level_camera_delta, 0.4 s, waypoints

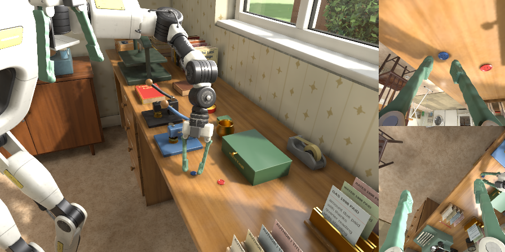R -239 180 544, 0 100 0, 40 0 92, 124. L 14 608 725, -12 91 -39, 96 0 -28, 35. Camera 638, 0 52 86, 100 0 0

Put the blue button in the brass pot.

R500500500 L499516498
